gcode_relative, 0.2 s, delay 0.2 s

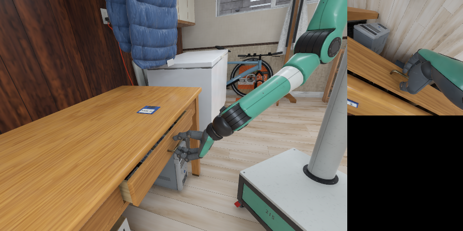R 662 -176 41, 69 -72 -13, -9 10 -99, 32, tips 22 32 153, 30 85 155, 6 84 155. Camera 875 359 434, -32 -85 -41, -92 39 -9

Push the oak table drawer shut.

G91 G1 X7.8 Y-7.8 Z0.1 A0.0 B0.0 C0.0 S33.6
